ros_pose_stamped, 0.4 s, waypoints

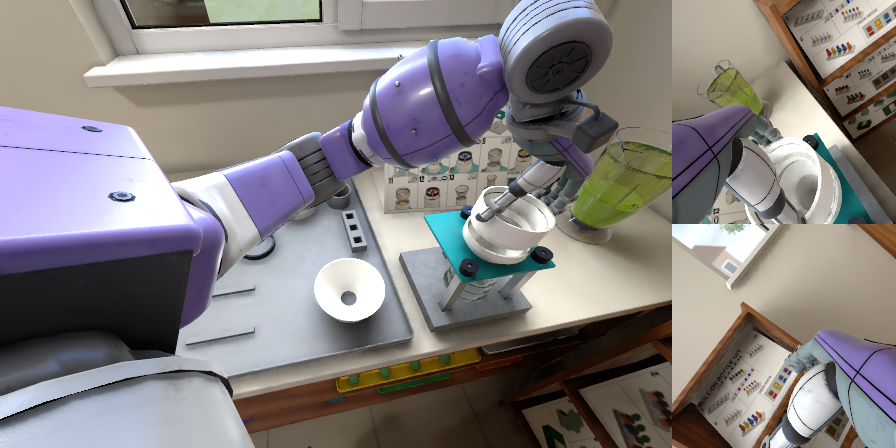R 264 -315 94, 98 21 0, 21 -98 0, 96, tips 15 -12 123, 21 106 124, 4 106 125, -13 107 122. L 528 101 235, -8 8 -99, -87 47 11, 96, tips 15 11 123, 21 -100 125, 4 -102 125, -12 -98 121. Base. Head 50 46. Camera 149 61 499, 45 53 -72, 76 -65 0
right_pose: {position: {x: 0.2639, y: -0.3149, z: 0.0939}, orientation: {x: -0.704, y: -0.074, z: -0.703, w: 0.074}}
right_gripper: {position: 0.0960}
right_thumb: {thumb_x: 0.0149, thumb_y: -0.0121, thumb_z: 0.1230}
right_index: {index_x: 0.0211, index_y: 0.1057, index_z: 0.1242}
right_middle: {middle_x: 0.0040, middle_y: 0.1064, middle_z: 0.1253}
right_ring: {ring_x: -0.0125, ring_y: 0.1067, ring_z: 0.1216}
left_pose: {position: {x: 0.5281, y: 0.1014, z: 0.2350}, orientation: {x: 0.510, y: -0.858, z: -0.055, w: 0.012}}
left_gripper: {position: 0.0960}
left_thumb: {thumb_x: 0.0149, thumb_y: 0.0108, thumb_z: 0.1234}
left_index: {index_x: 0.0214, index_y: -0.0998, index_z: 0.1248}
left_middle: {middle_x: 0.0040, middle_y: -0.1015, middle_z: 0.1252}
left_ring: {ring_x: -0.0124, ring_y: -0.0981, ring_z: 0.1215}
base: {forward: 0.0000, left: 0.0000, turn_left: 0.000}
head: {pan: 0.869, tilt: 0.809}

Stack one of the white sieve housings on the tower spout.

right_pose: {position: {x: 0.2638, y: -0.3147, z: 0.0939}, orientation: {x: -0.704, y: -0.074, z: -0.703, w: 0.074}}
right_thumb: {thumb_x: 0.0149, thumb_y: -0.0120, thumb_z: 0.1231}
right_index: {index_x: 0.0211, index_y: 0.1056, index_z: 0.1242}
right_middle: {middle_x: 0.0039, middle_y: 0.1063, middle_z: 0.1253}
right_ring: {ring_x: -0.0126, ring_y: 0.1067, ring_z: 0.1216}
left_pose: {position: {x: 0.5299, y: 0.1015, z: 0.2258}, orientation: {x: 0.510, y: -0.857, z: -0.076, w: 0.019}}
left_gripper: {position: 0.0816}
left_thumb: {thumb_x: 0.0136, thumb_y: -0.0077, thumb_z: 0.1272}
left_index: {index_x: 0.0210, index_y: -0.0907, index_z: 0.1263}
left_middle: {middle_x: 0.0040, middle_y: -0.0934, middle_z: 0.1259}
left_ring: {ring_x: -0.0125, ring_y: -0.0945, ring_z: 0.1222}
base: {forward: -0.0001, left: 0.0001, turn_left: 0.000}
